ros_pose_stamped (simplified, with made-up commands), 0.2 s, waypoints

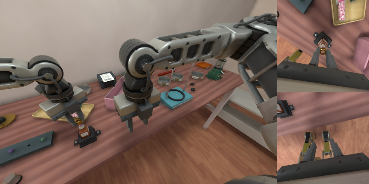R 300 -90 173, 0 0 -100, 18 -98 0, 43. L 420 112 128, 0 0 -100, 61 -79 0, 20. Base. Camera 121 -29 448, 74 -26 -62, -33 -94 0
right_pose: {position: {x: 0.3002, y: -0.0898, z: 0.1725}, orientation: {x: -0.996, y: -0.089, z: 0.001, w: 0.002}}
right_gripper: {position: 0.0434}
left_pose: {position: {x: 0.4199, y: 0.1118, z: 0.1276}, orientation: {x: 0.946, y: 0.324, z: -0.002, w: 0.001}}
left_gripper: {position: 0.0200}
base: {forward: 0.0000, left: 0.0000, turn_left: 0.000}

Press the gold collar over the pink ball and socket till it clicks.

left_pose: {position: {x: 0.4199, y: 0.1118, z: 0.1206}, orientation: {x: 0.946, y: 0.324, z: -0.002, w: 0.001}}
left_gripper: {position: 0.0000}
base: {forward: -0.0001, left: -0.0001, turn_left: 0.000}
